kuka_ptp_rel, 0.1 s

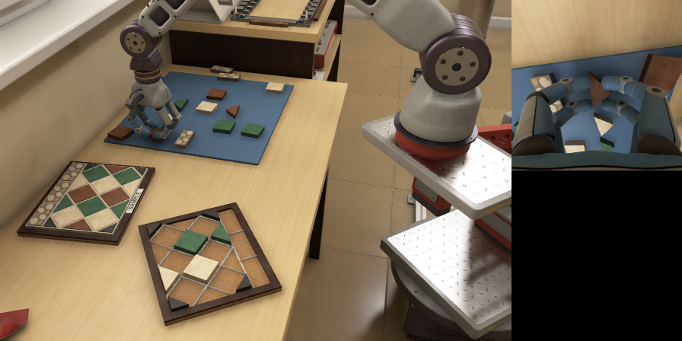R joints 39 52 83 0 45 10, 819 -406 18, -1 0 -100, 66 -75 -1, 13, tips 18 -15 130, 18 14 131, -18 13 130, -18 -14 130. Torso joints 317. Base. Camera 1085 645 670, -37 -72 -59, -89 46 0

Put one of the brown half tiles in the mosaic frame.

PTP_REL {A1 -0.30, A2 -0.94, A3 0.53, A4 0.02, A5 0.43, A6 1.05}
GRIP(0.0)
